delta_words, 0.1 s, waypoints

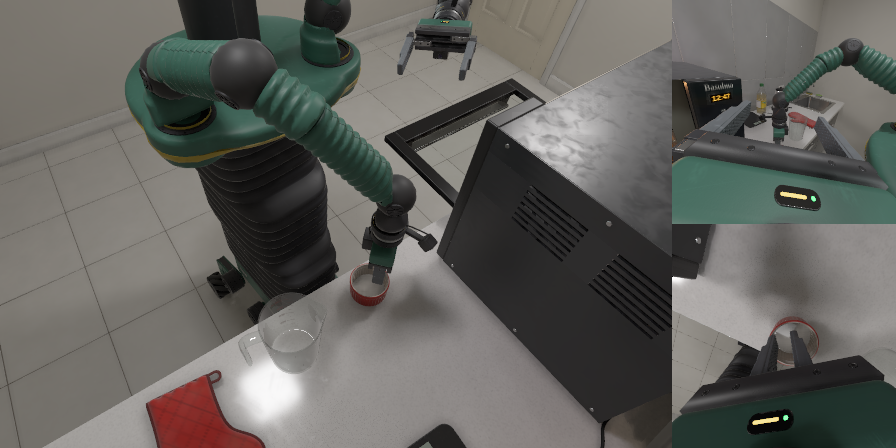R 113 806 478, 0 100 0, -25 0 -97, 23. L 199 474 749, -32 7 -94, -93 13 33, 110. Camera 871, 2 80 61, 100 -2 0

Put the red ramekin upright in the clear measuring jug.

R left 10 down 2 near 4 tipaway 0 L right 0 tipaway 0
